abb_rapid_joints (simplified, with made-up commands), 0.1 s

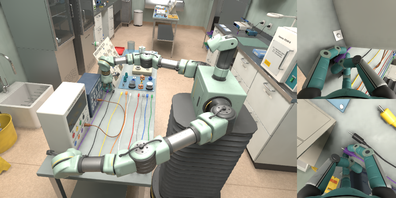R joints 92 22 -108 35 -113 99 69, 673 -327 866, 1 -14 -99, -7 99 -14, 22, tips 0 28 103, 13 4 147, -13 5 147. L joints 81 34 -92 34 -68 83 -108, 685 275 864, 22 -66 -72, 23 -68 70, 16, tips 0 -29 103, 9 -3 145, -9 -3 145. Torso joints 309. Base. Camera 357 798 1614, 0 -82 -58, -100 -6 7
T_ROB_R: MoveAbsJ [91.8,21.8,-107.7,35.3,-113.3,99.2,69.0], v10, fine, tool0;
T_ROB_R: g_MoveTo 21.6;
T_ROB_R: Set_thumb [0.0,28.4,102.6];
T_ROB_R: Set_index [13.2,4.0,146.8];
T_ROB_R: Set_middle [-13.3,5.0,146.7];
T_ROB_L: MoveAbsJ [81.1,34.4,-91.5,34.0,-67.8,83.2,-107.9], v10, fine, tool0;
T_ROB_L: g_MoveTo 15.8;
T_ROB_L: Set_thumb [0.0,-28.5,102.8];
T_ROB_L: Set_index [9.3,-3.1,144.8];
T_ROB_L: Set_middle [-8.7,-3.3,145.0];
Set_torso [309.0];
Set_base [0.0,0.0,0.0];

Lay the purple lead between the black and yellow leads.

T_ROB_R: MoveAbsJ [92.5,22.8,-108.0,37.9,-113.7,99.6,70.3], v150, fine, tool0;
T_ROB_R: g_MoveTo 6.5;
T_ROB_R: Set_thumb [0.0,28.6,102.3];
T_ROB_R: Set_index [2.4,3.4,143.2];
T_ROB_R: Set_middle [-3.1,3.5,143.1];
T_ROB_L: MoveAbsJ [81.8,35.9,-91.6,37.4,-68.0,82.2,-105.7], v150, fine, tool0;
T_ROB_L: g_MoveTo 0.3;
T_ROB_L: Set_index [-3.9,-2.9,138.5];
T_ROB_L: Set_middle [5.2,-2.0,138.3];
Set_base [0.2,-0.1,0.0];
